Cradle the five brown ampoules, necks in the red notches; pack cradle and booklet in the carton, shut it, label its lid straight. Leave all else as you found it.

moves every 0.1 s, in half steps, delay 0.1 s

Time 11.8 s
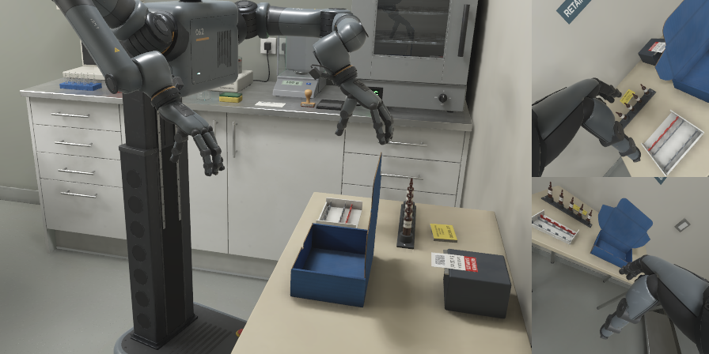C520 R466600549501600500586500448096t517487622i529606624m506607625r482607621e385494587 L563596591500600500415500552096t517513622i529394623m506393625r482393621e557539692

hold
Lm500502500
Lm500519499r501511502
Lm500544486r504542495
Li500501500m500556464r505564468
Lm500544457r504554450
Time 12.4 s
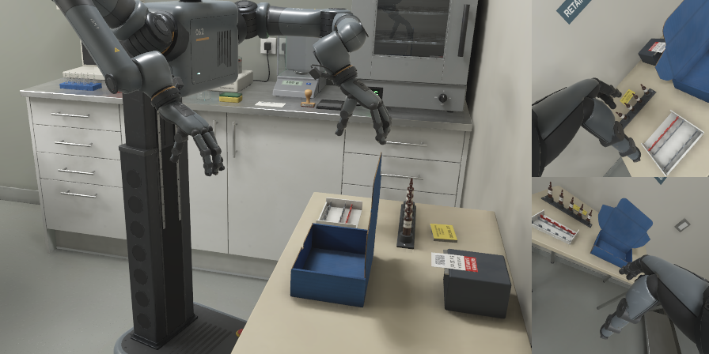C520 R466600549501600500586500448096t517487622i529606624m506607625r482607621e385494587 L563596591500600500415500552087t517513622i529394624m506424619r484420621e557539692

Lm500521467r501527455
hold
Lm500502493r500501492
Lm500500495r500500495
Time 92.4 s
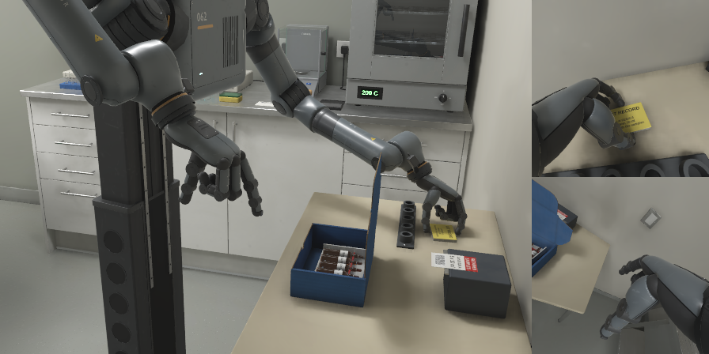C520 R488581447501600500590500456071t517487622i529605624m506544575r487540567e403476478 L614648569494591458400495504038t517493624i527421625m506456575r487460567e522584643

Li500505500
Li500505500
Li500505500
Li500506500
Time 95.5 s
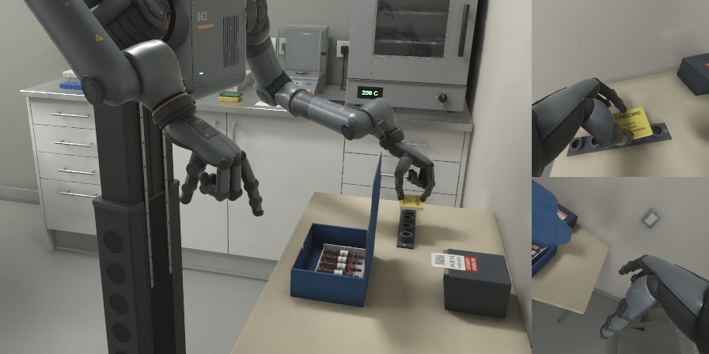C520 R488581447501600501590500456071t517487622i529605624m506544575r487540567e403476478 L590627573493591459400495506024t517486623i525436624m506455565r487458558e506579660

L393488508499504502500t500490499i499509497m500500499e427486538
L392490504499504502500t501490499r500500499e427484531
L393492496499504502500e427488520
L399494474500504500500e435498502
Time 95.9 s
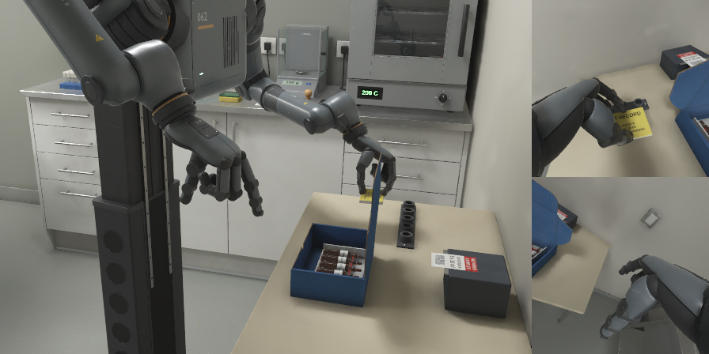C520 R488581447501600500590500456071t517487622i529605624m506544575r487540567e403476478 L569625574492591459400494508024t516486624i525436624m506455564r486457557e493577665

L409494452500504500500e451512482
L426496429500506500500t501492500i499507498
L443500411t501493499i499506498
L459502400499504502500t501495500i500505499
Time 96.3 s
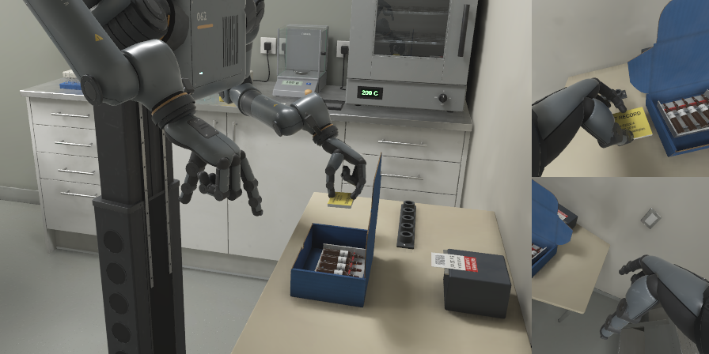C520 R488581447501600500590500456071t517487622i529605624m506544575r487540567e403476478 L551624562491591459401495511024t516486624i525436624m506455564r486457557e482580662

L471504396499504502500t501493499i499506498
L476506396t501492499i499507498e527544418
L477508398500504500500t501493499i499506498
L481514406t501492500i499507498
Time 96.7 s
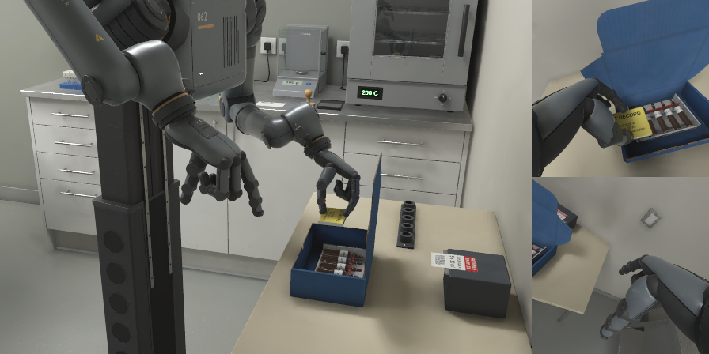C520 R488581447501600500590500456071t517487622i529605624m506544575r487540567e403476478 L544625536489591460401494514024t516486623i525436624m506455564r486457557e486592640

L484520415t501491499i499509497
L486522431t501490499
L490520450
L496512475
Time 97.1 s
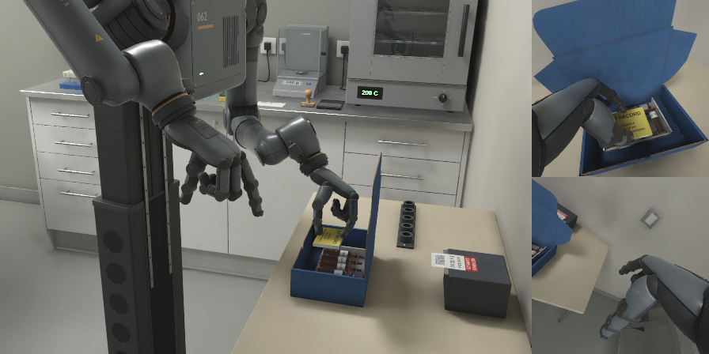C520 R488581447501600500590500456071t517487622i529605624m506544575r487540567e403476478 L541629522489591460401494514024t516486624i525436624m506455564r486457557e488595629

Lt501494499i499505498
L499500502t501498500i500502499
Lm500500501r500500501
hold
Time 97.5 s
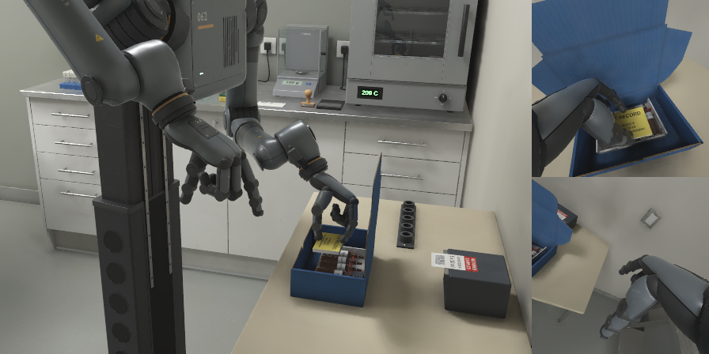C520 R488581447501600500590500456071t517487622i529605624m506544575r487540567e403476478 L541630520489591459401494514024t516487623i525436624m506455564r486457557e488596626

Lm500500502r500501502
hold
hold
L501498503
hold
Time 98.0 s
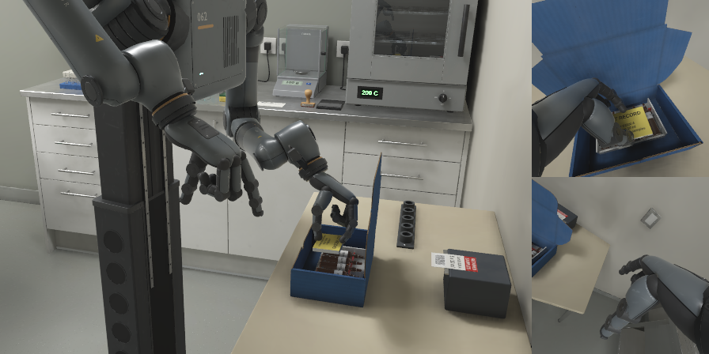C520 R488581447501600500590500456071t517487622i529605624m506544575r487540567e403476478 L541630520489591459401494514024t516487624i525436624m506455566r487458558e488596626

hold
hold
L506514496500498500500
L511528493e512500496
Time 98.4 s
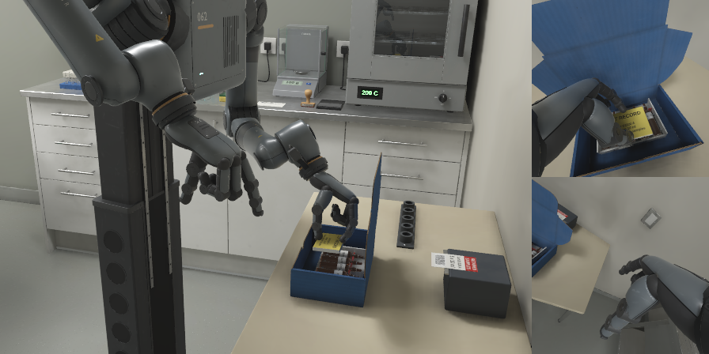C520 R488581447501600500590500456071t517487622i529605624m506544575r487540567e403476478 L541630520489591459401494514025t516487624i525436624m506455566r487458559e488596626

L511532493500498500500e525500501
L510530495500498500500e521500501
L507524498
L503518499
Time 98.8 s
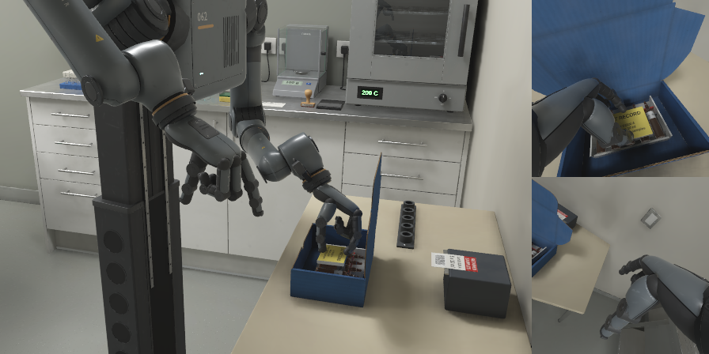C520 R488581447501600500590500456071t517487622i529605624m506544575r487540567e403476478 L544637519490591459401494512025t516487624i525436624m506455566r487458559e492596626

L500514500
L500512500
L500508500i500499500m500501502r500500502
Li501492501m500500505r500501505
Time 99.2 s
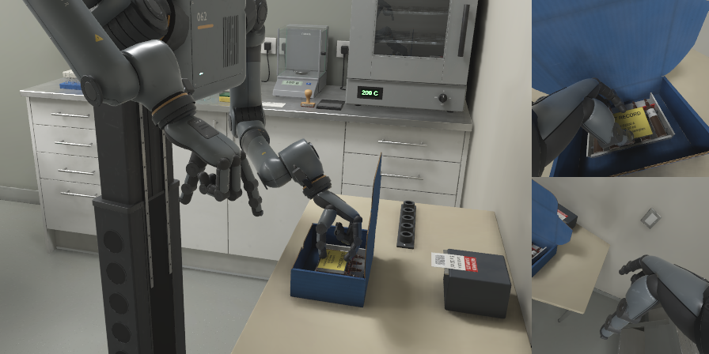C520 R488581447501600500590500456071t517487622i529605624m506544575r487540567e403476478 L544640518490591459401494512025t517487624i525436624m506455566r487458559e492596626

Li501488501m500500506r500502507
Lt500498500i501489501m500500506r500501506
Lm500501505
hold
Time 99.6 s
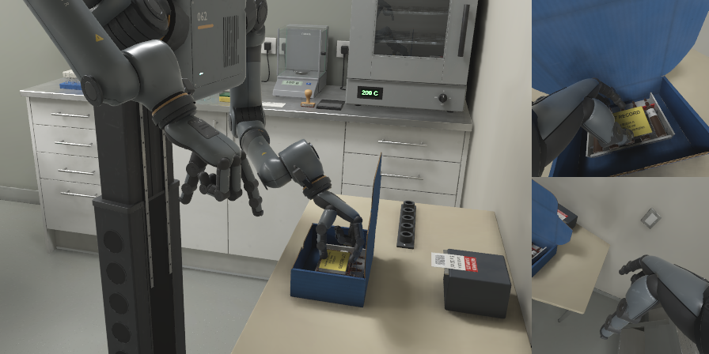C520 R488581447501600500590500456071t517487622i529605624m506544575r487540567e403476478 L544640518490591459401494512028t517485624i526424625m506456573r487460566e492596626

Lt500498500
hold
Lt499499500
hold
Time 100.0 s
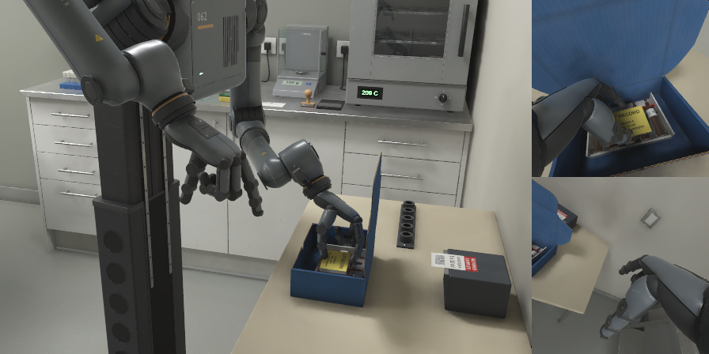C520 R488581447501600500590500456071t517487622i529605624m506544575r487540567e403476478 L544640518490591459401494512027t517483624i526424625m506457575r487460566e492596626

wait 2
R502500501
R506498500498498499500
R511496498499496497500
R516496497497494497500
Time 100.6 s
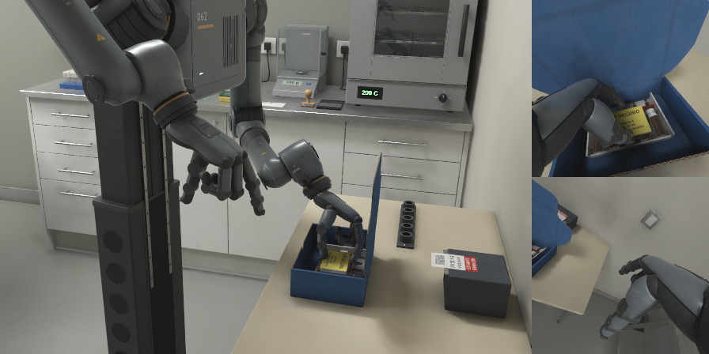C520 R489581447501600500590499457071t517487622i529605624m506544575r487540567e403476477 L544640518490591459401494512027t517483624i526424625m506457575r487460566e492596626

R521494495495492496500 Lt499500500
R528490493493490495500e508502488
R534488493491488495500e511502487 Lt499501500
R536488494489488494500e511506483
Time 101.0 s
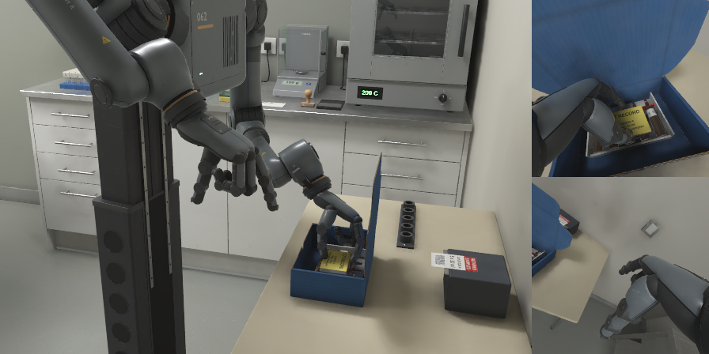C520 R494579446504600496593494463071t517487622i529605624m506544575r487540567e404477475 L544640518490591459401494512027t517483624i526424625m506457575r487460566e492596626

R542486490488486492500e507510479
R547484487488486492500
R546484485486486491500 L500502500
R550482484484486490500
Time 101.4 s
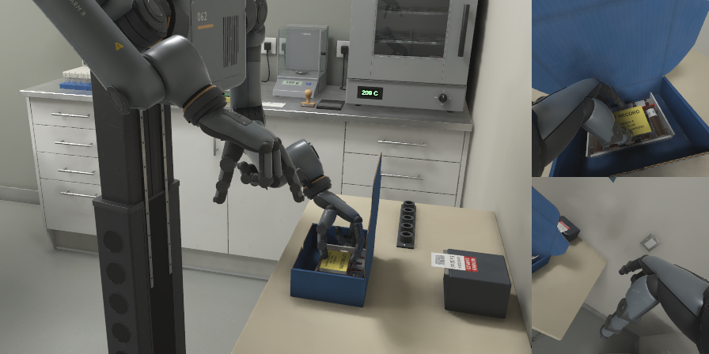C520 R503576443511599488596486474071t517487622i529605624m506544575r487540567e407478471 L544640518490591459401494512027t517484624i526424625m506457575r487460566e492596626

R553480483482486491500e511518474
R552480478479488493500e509522474
R551480476479490493500e510524472 Lt499501500
R550482473479490494500e513526471
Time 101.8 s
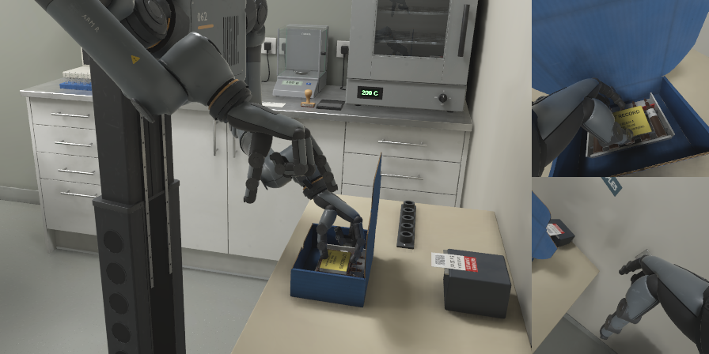C520 R515571438519595476596478486071t517487622i529605624m506544575r487540567e409482465 L544640518490591459401494512027t517484624i526424625m506457575r487460566e492596626

R549484471478490496500e515528469
R546486468477492498500e515530469
R541488468477494500500e515532471
R535494468477496505500e515536471
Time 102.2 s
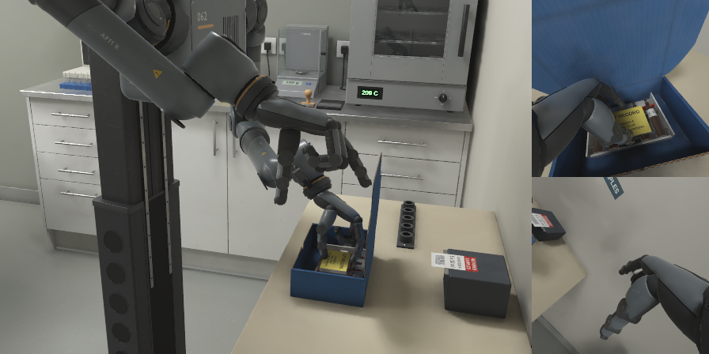C520 R525568431523590463596474496071t517487622i529605624m506544575r487540567e412488459 L544640518490591459401494512027t517484624i526424625m506457575r487460566e492596626

R530500468480496510500e516538472
R526506469483494513500
R519512471484494515500
R513518477486492521500
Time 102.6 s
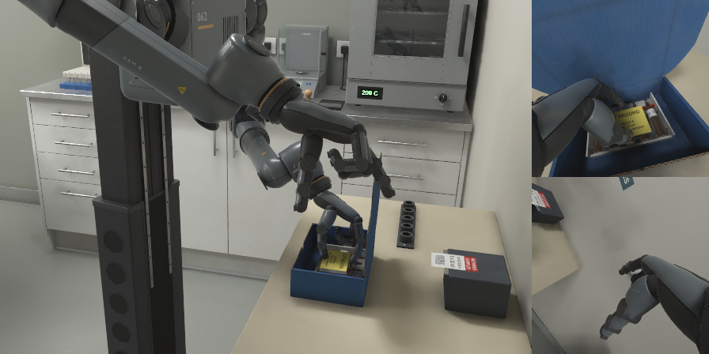C520 R532568424518585451598481503071t517487622i529605624m506544575r487540567e416496453 L544640518490591459401494512027t517484624i526424625m506457575r487460566e492596626

R508526484489490524500
R503532492495486526500
R499538497497482526500e512546483
R494544500498478529500e510552484
